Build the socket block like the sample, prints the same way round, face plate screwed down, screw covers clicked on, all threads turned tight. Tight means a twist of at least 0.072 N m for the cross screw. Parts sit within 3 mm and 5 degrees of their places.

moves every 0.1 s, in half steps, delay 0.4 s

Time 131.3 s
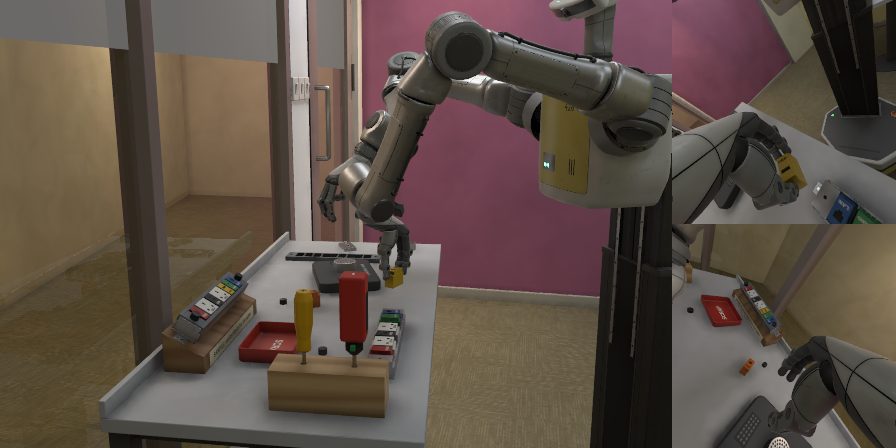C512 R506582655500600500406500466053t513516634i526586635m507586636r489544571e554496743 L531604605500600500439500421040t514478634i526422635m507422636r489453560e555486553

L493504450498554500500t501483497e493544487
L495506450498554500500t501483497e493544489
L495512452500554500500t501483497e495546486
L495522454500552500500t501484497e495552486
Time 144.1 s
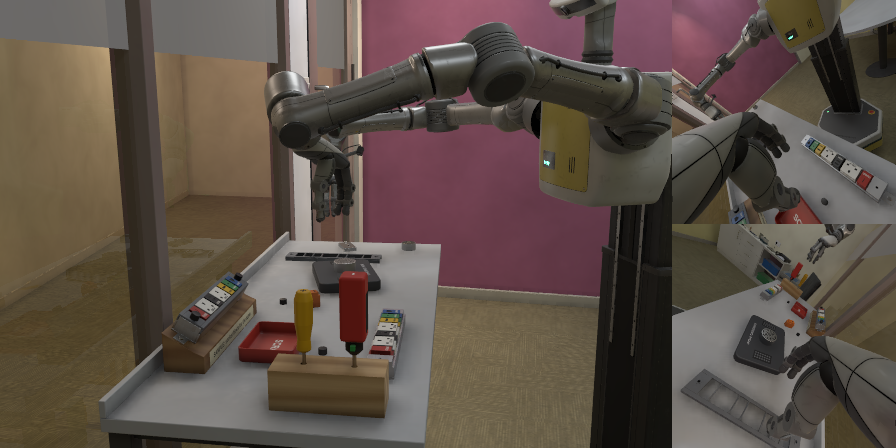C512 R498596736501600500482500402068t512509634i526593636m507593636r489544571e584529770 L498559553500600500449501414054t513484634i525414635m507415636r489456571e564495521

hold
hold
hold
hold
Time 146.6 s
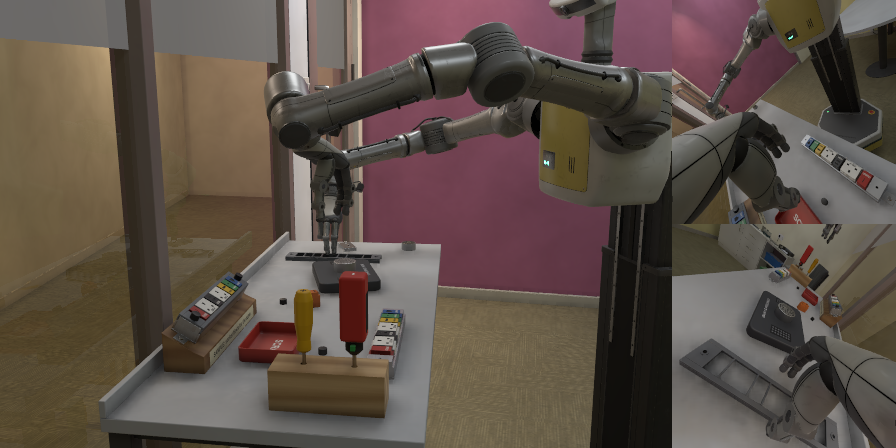C512 R498623736500600500482500402070t512508634i526594636m507594636r489544571e581543766 L498559553500600500449501414054t513484634i525414635m507415636r489456571e564495521

hold
Rt500503500i500498500m500498500
Rt501506500i500495500m500495500
Rt501509500i500492500m500492500
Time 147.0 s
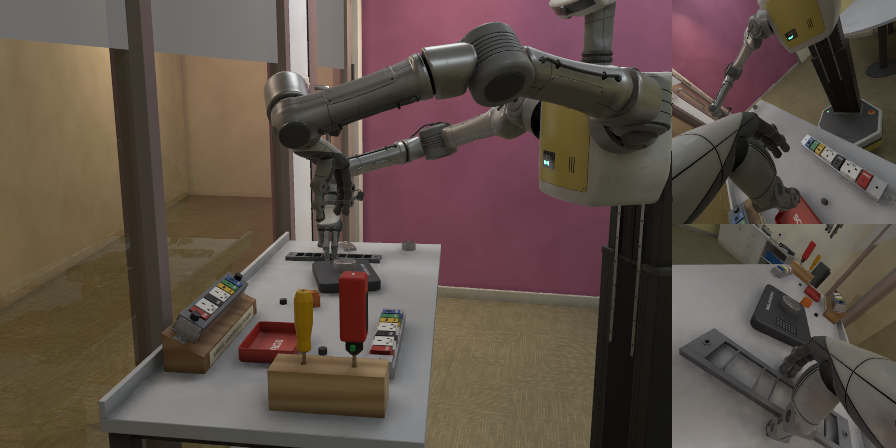C512 R498628737500600500482500402070t512508634i526594636m507594636r489544571e580547764 L498559553500600500449501414054t513484634i525414635m507415636r489456571e564495521

Rt502510500i500490500m500490500
Rt500501500i499499500m500499500
Rt500507499i499496499m500496499r500500499
Rt501519497i499492499m500491498r500500497
Rt502530493i499485498m499485496
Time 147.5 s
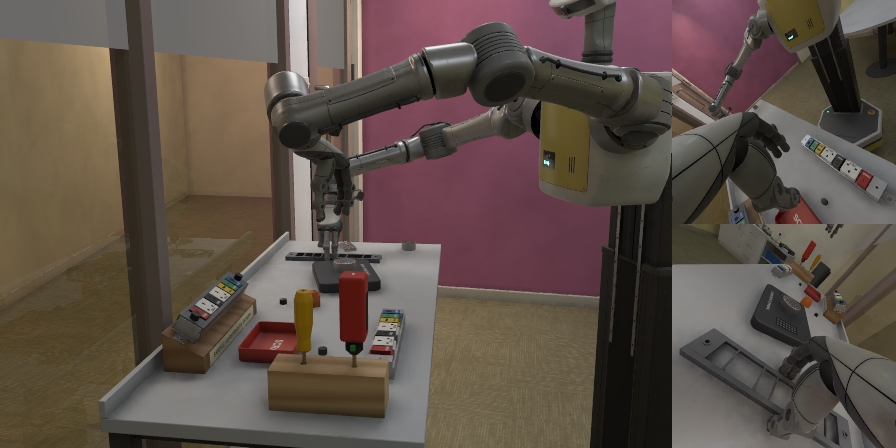C512 R498628737500600500482500402059t512513634i526589636m507589636r489544571e580547764 L498559553500600500449501414054t513484634i525414635m507415636r489456571e564495521

Rt502528493r500500497
Rt502529493i499484497m499484496r500500497
Rt502527494m500485496r500500497
Rt502525495i499485498m500486497r500501497
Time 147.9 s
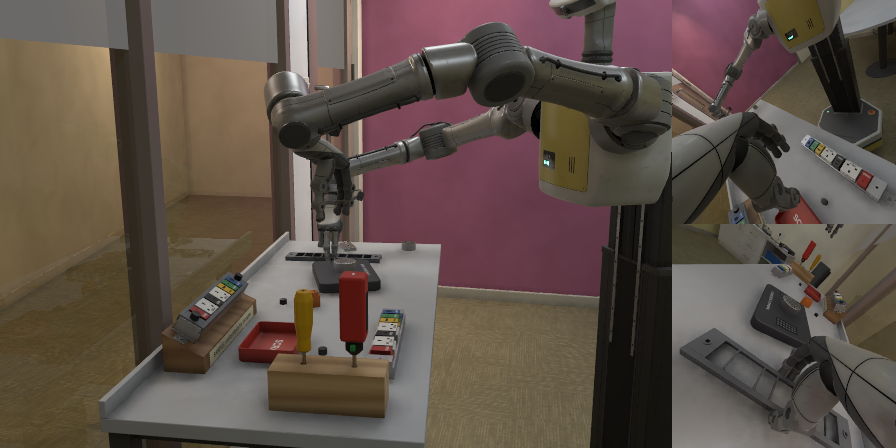C512 R498628737500600500482500402049t513519634i525584635m507584635r489544569e580547764 L498559553500600500449501414054t513484634i525414635m507415636r489456571e564495521

Rt501524495i499487498m500488497r500501497
R504492498t501521496i499490499m499489498r500501497
R503472492t501519497m499491498r500501497
R504446481500504500500t501518497i499491499e503468512
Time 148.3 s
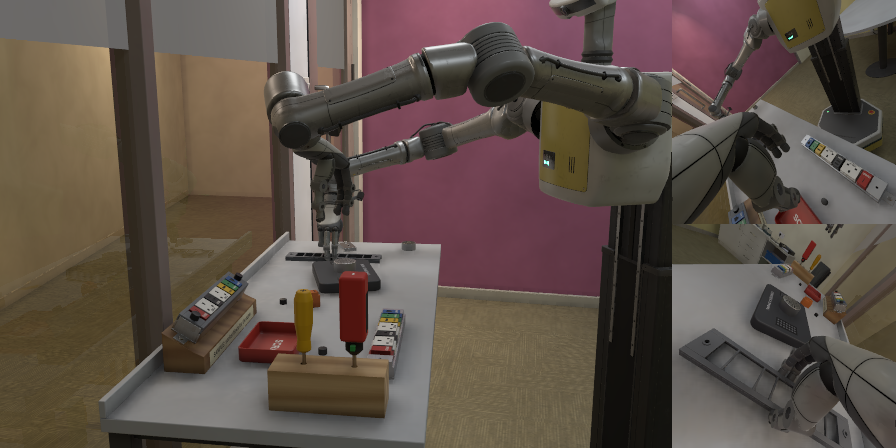C512 R498628737500600500482500402048t513519634i526583635m507584635r489544565e580547764 L498559553500600500449501414054t513484634i525414635m507415636r489456571e564495521

R510432457500512500500t501517497r500501499e510454519
R515430430500518500500t501517497r500501499
R517438408500524500500t501517497
R517452396498526500500t501518497
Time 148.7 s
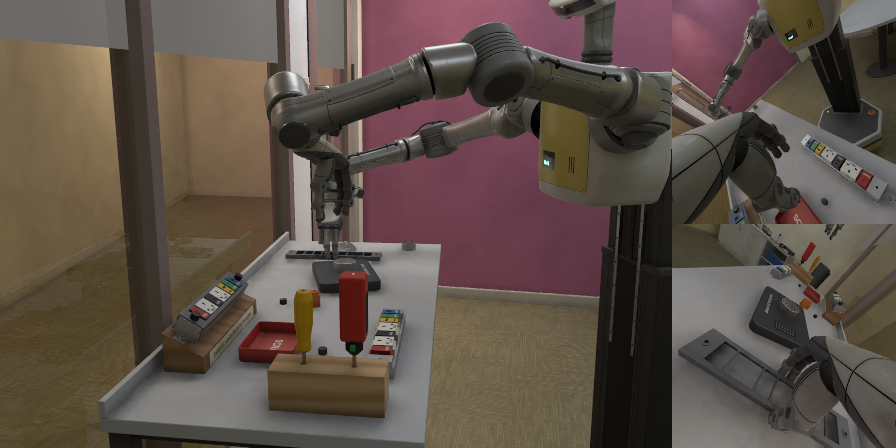C512 R498625736500600500481500402049t513518634i526583635m507584635r489545561e581546765 L498559553500600500449501414054t513484634i525414635m507415636r489456571e564495521

R519464389498528500500t501518497
R518472387500530500500t501519497
R520478387500530500500t501519497
R522484383498530502500t501518497m500491498
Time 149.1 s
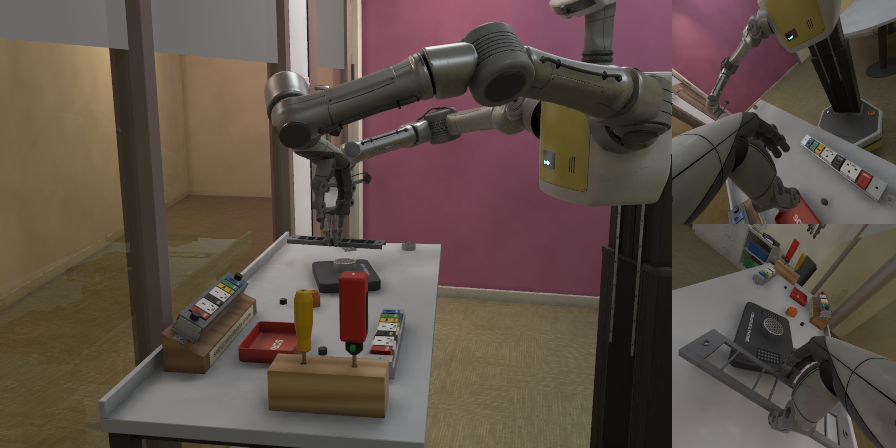C512 R500612720500600501467501405049t513518634i526583635m507584635r489546560e585536769 L498559552500600500449501414054t513484634i525414635m507415636r489456571e564495521

R522488383498530502500t501518497
R522494381498530500500t501518497
R520498381498530502500t501518497
R518498384498530502500t501518497
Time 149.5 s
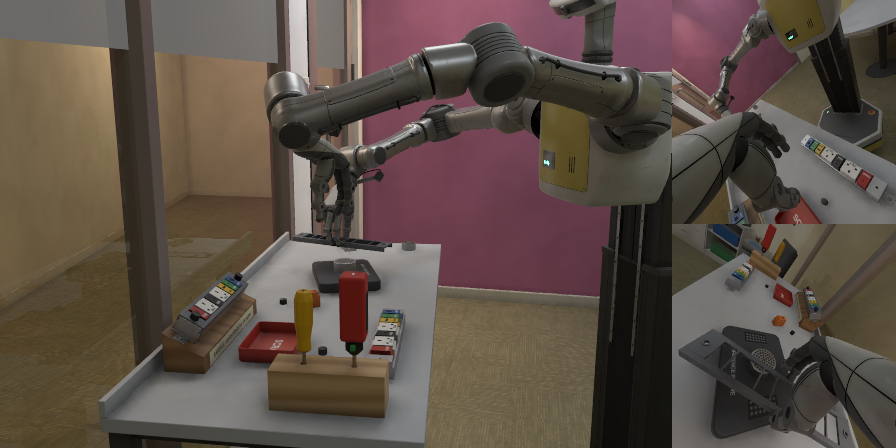C512 R504607697501600502448502414049t513518634i526583635m507584635r489546560e584533769 L498559553501600500449501414054t513484634i525414635m507415636r489456571e564495521

R518498385498532502500t501518497
R520498383500532502500t501518497
R520500383500530500500t501518497
R520500383500530500500t501518497
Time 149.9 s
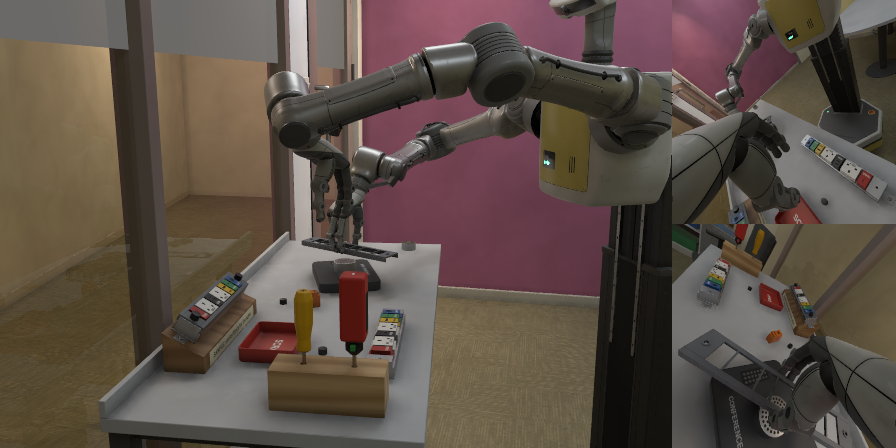C512 R508606672501600501431501428049t513518634i526583635m507584635r489546560e578547763 L498559553500600500449501414054t513484634i525414635m507415636r489456571e564495521

R520500385500530502500t501518497
R522500385500528502500t501518497
R522500383500528500500t501518497e458544368
R520500385500530500500t501518497e464534365
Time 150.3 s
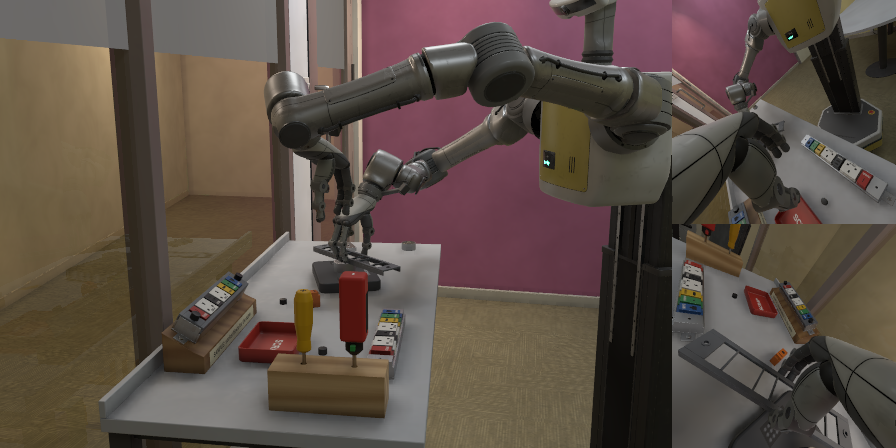C512 R511606648501600500416501445049t513518634i526583635m507584635r489546560e569566745 L498559552500600500449501414054t513484634i525414635m507415636r489456571e564495521

R520500385500530502500t501518497e473528360
R520500387500530502500t501518497e483522359
R520500387500530500500t501518497e489514358
R520500387500528500500t501518497e493500360
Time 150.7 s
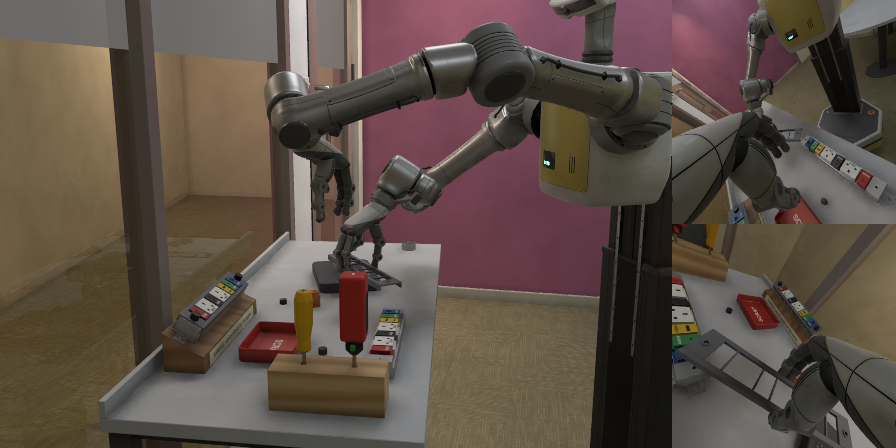C512 R515607623501600500406501465049t513518634i526583635m507584635r489546560e560578719 L498559552500600500449501414054t513484634i525414635m507415636r489456571e564495521

R520502385500528502500t501518497e485474371
R520504387500528502500t501518497e473448380
R519512391500528500500t501518497e474436386
R518520400500528500500t501518497e487438391
